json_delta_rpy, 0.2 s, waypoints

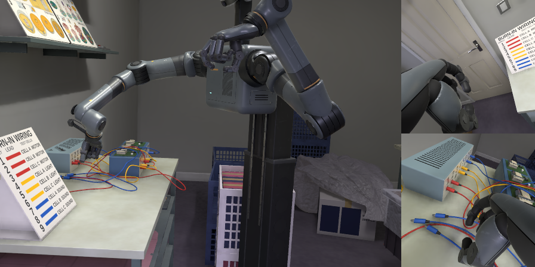R 568 -332 903, 30 -13 -94, -54 -84 -6, 11, tips 17 27 108, 26 65 109, 6 44 75, -13 40 67. L 391 440 1297, 20 -2 -98, -97 11 -20, 10, tips 18 -28 107, 26 -65 109, 6 -44 75, -13 -40 67. Base. Camera 923 1380 1307, -45 -88 -16, -89 45 4

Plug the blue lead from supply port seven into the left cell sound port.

{"right": {"position": {"x": 24.8, "y": -25.9, "z": -36.1}, "rotation": {"roll": 0.0, "pitch": -0.5, "yaw": 3.0}, "thumb": {"thumb_x": -0.2, "thumb_y": 0.6, "thumb_z": -0.8}, "index": {"index_x": -0.2, "index_y": -0.2, "index_z": 0.4}, "middle": {"middle_x": 0.0, "middle_y": 0.0, "middle_z": -0.3}, "ring": {"ring_x": 0.0, "ring_y": 0.0, "ring_z": 0.1}}, "left": {"position": {"x": 0.4, "y": 0.3, "z": -0.3}, "thumb": {"thumb_x": -0.3, "thumb_y": -0.4, "thumb_z": -0.6}, "index": {"index_x": -0.1, "index_y": -0.6, "index_z": -0.5}, "middle": {"middle_x": 0.0, "middle_y": 0.0, "middle_z": -0.1}, "ring": {"ring_x": -0.4, "ring_y": -0.7, "ring_z": -0.5}}}
